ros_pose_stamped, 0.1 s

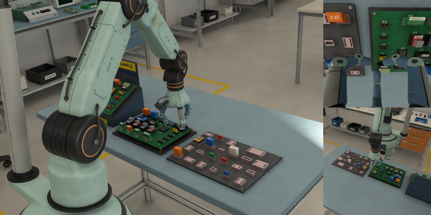R 459 112 54, 0 2 -100, 50 87 1, 30, tips 0 -23 133, 20 11 132, -20 11 133. Base. Camera -464 -789 740, 62 66 -43, 69 -71 -9
pose: {position: {x: 0.4593, y: 0.1116, z: 0.0544}, orientation: {x: -0.258, y: -0.966, z: -0.007, w: 0.001}}
gripper: {position: 0.0296}
thumb: {thumb_x: 0.0000, thumb_y: -0.0229, thumb_z: 0.1329}
index: {index_x: 0.0196, index_y: 0.0112, index_z: 0.1324}
middle: {middle_x: -0.0200, middle_y: 0.0113, middle_z: 0.1326}
base: {forward: 0.0000, left: 0.0000, turn_left: 0.000}

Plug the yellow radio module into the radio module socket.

pose: {position: {x: 0.4698, y: 0.0602, z: 0.0540}, orientation: {x: -0.258, y: -0.966, z: 0.001, w: -0.001}}
gripper: {position: 0.0297}
thumb: {thumb_x: 0.0000, thumb_y: -0.0236, thumb_z: 0.1325}
index: {index_x: 0.0195, index_y: 0.0111, index_z: 0.1324}
middle: {middle_x: -0.0206, middle_y: 0.0116, middle_z: 0.1323}
base: {forward: -0.0001, left: -0.0001, turn_left: 0.000}
